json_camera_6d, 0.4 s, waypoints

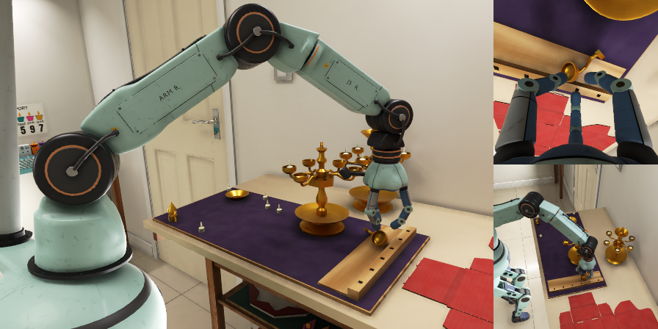R 323 136 792, 5 97 25, 80 -19 56, 31, tips 0 -23 146, 21 12 146, -21 12 147. Base. Camera 418, -6 -97 -25
{"arm": {"position": [0.323, 0.136, 0.792], "rotation": [-0.593, -0.172, 0.787, 0.804, -0.192, 0.563], "gripper": 0.031, "thumb": [0.000, -0.023, 0.146], "index": [0.021, 0.012, 0.146], "middle": [-0.021, 0.012, 0.147]}, "base": [0.000, 0.000, 0.000]}

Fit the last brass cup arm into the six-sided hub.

{"arm": {"position": [0.325, 0.160, 0.798], "rotation": [-0.592, -0.165, 0.789, 0.803, -0.196, 0.562], "gripper": 0.032, "thumb": [0.000, -0.024, 0.146], "index": [0.021, 0.012, 0.146], "middle": [-0.021, 0.012, 0.146]}, "base": [0.000, 0.000, 0.000]}
